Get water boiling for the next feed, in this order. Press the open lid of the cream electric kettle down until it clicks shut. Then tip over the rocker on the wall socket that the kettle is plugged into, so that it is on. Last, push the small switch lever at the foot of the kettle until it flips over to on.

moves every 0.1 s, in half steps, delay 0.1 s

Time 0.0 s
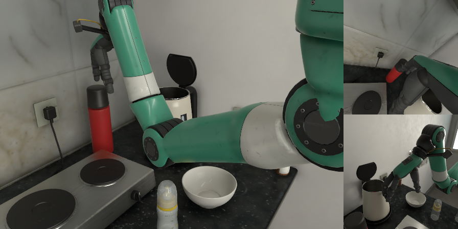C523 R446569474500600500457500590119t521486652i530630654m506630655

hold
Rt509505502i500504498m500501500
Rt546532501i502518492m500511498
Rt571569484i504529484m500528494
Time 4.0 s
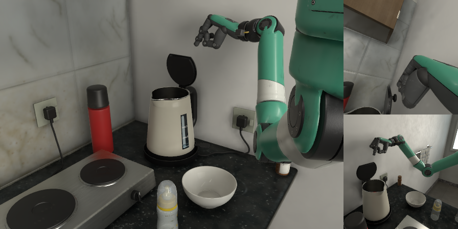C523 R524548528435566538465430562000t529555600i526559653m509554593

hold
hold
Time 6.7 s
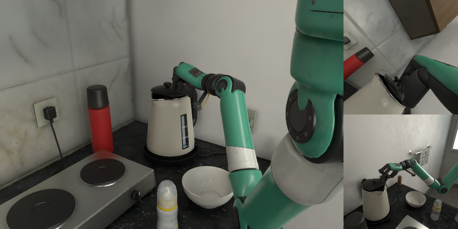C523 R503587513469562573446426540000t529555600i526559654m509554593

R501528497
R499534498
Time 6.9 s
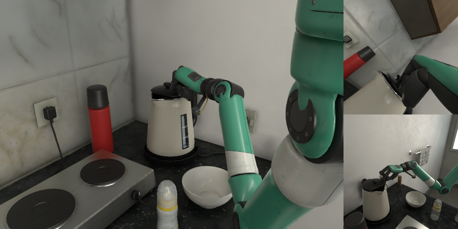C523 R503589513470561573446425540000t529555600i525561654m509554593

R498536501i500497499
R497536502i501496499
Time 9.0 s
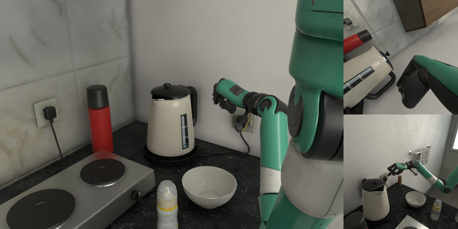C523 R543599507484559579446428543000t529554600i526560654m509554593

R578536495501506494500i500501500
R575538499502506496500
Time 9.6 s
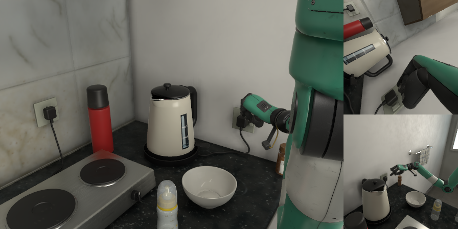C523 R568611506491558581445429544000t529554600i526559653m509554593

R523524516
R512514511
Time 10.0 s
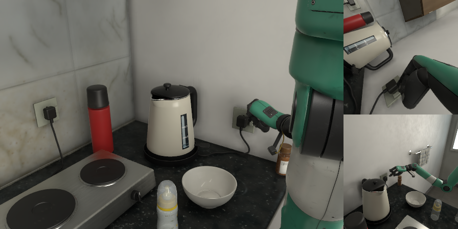C523 R574617510492558581446429545000t529554600i526559653m509554593

hold
R501508502
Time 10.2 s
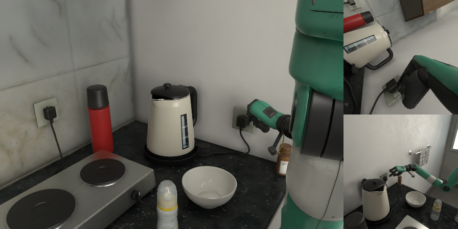C523 R574617510492558581446429545000t529554600i526559653m509554593

R503518505
R505526508
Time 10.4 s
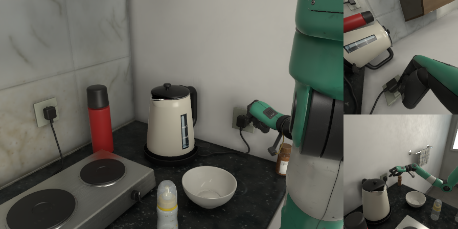C523 R574618510492558581446429545000t529554600i526559653m509554593

R508530509
R509528511
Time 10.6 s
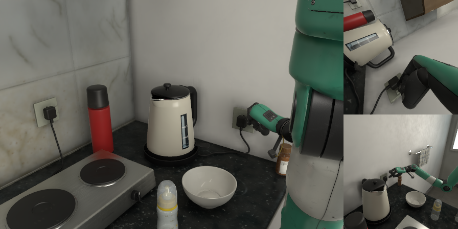C523 R575622511492558581446429545000t529554600i526559653m509554593

R509522513
R509514513
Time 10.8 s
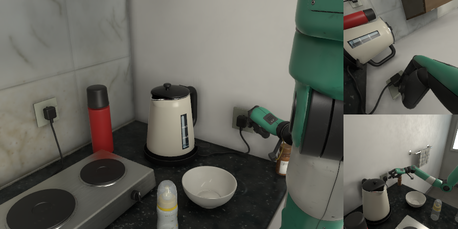C523 R576625512492558581446429545000t529554600i526559653m509554593

R509506513
R510500515
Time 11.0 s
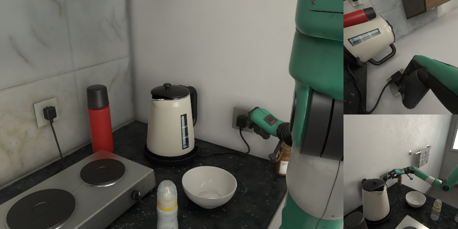C523 R577626514492558581446429545000t529554600i526559653m509554593

R509500513
R510498512i499502501
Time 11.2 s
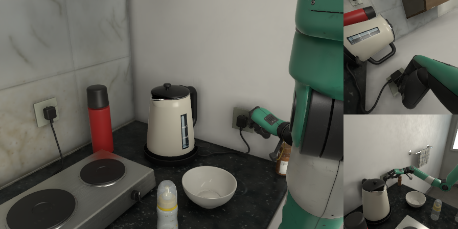C523 R577626515492558581445429545000t529553600i526558653m509554593

R513500516
hold
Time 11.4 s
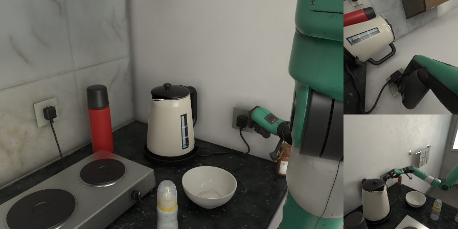C523 R577626515491558581445429545000t529554600i527557653m509554593

R514504515502504499500
Ri498506502
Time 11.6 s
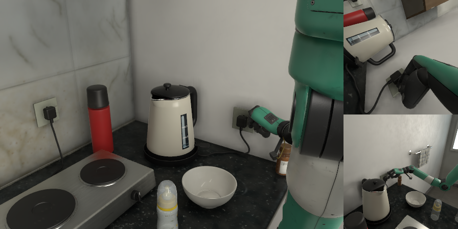C523 R577625516491558581445429544000t529554600i527556652m509554593

Ri498507502
R515504512
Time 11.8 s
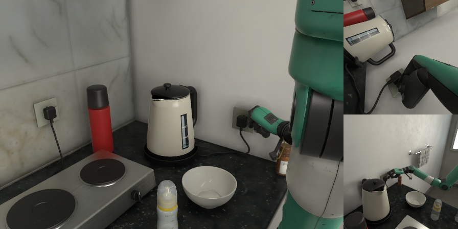C523 R577625516491558581446429544000t529554600i527556652m509554593

R510504505i498508503
R503502493
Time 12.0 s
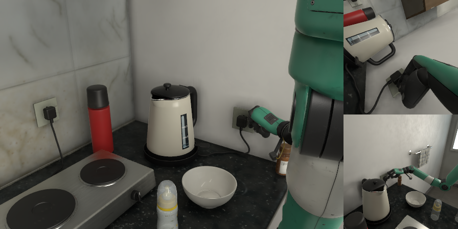C523 R577626515491558581446429544000t529555600i526557652m509554593

R486498478501500497500i498508503
R464494466500496500500
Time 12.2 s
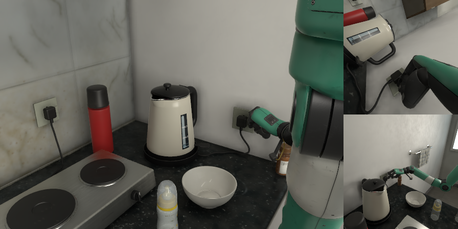C523 R577626514492558581446429545000t529555600i525562654m509554593

R447500470498492501500i500497499
R436504486497486499500i501495499
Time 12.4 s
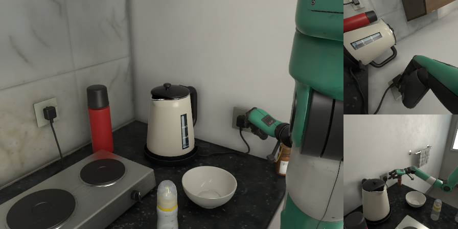C523 R572625510490558581445429544000t529555600i525564655m509554593

R428510506497480499500
R420516521497476499500
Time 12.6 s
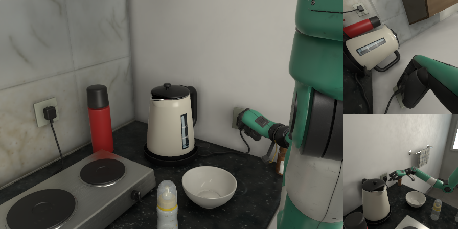C523 R564626509486559580442430541000t529555600i526560654m509554593

R416520525497476499500
R416522525497478499500
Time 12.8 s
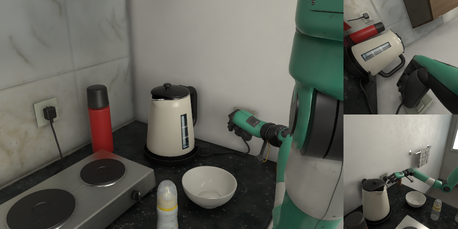C523 R555628512479560578438431536000t529555600i526560654m509554593

R423526524497480499500
R431532523497482499500
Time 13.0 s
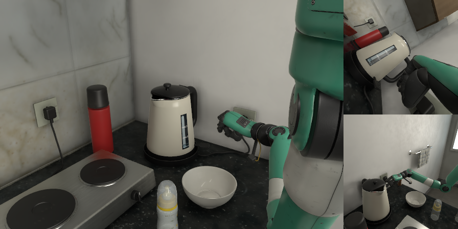C523 R546631515473560575435431532000t529555600i526560654m509554593

R449540517497488499500
R466542510497492499500
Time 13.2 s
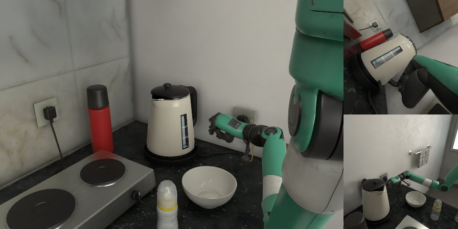C523 R538635517469561573433432529000t529555600i526560654m509554593

R483532504
R494520502
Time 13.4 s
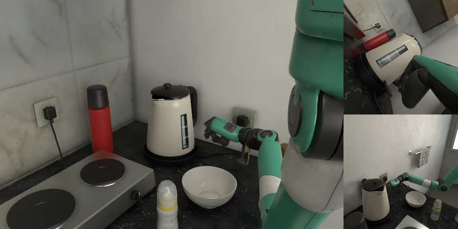C523 R535640518467562571432432528000t529555600i526560654m509554593

R497510499
hold
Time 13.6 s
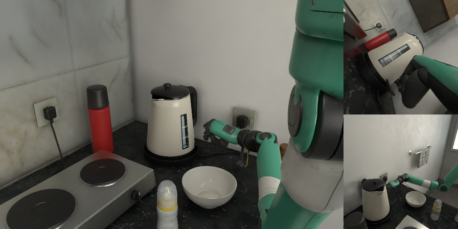C523 R535641518467562571432432528000t529555600i526560654m509554593

hold
hold
R500506500
